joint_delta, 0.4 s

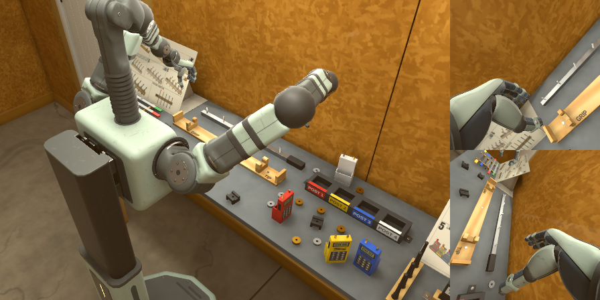R joints 144 36 26 91 15 -39 -73, 551 -216 279, 1 0 -100, 56 83 0, 81, tips 13 -10 103, 18 89 104, 3 90 105, -11 90 102. L joints 152 -16 -34 122 -37 1 -3, 490 267 240, -1 0 -100, -100 0 1, 41, tips 13 -12 105, 18 -66 106, 3 -66 105, -10 -67 102. Torso joints 781. Base. Camera -377 -761 1031, 55 53 -65, 68 -73 -2

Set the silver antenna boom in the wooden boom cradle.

R431525380426380278170500 L446531730447723558596492t499495500i500504500m500504500r500505500 B500500500
